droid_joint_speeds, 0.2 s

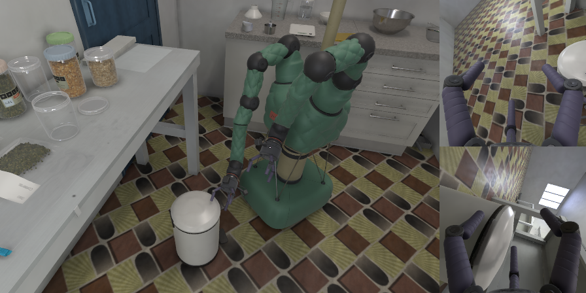R joints 8 105 43 17 131 54 -140, 583 110 387, 74 63 -23, -33 65 68, 100. L joints 4 28 58 102 -146 80 -16, 486 240 663, 75 47 -47, 51 -86 -5, 102. Torso joints 71. Camera 1047 806 1485, -41 -64 -65, -86 52 2

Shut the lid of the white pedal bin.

[0.05, -0.72, 0.90, 0.31, 0.19, 0.33, -0.46, 0.02, 0.00, 0.00, 0.00, 0.00, 0.00, 0.00, 0.00, 0.00, 0.002]
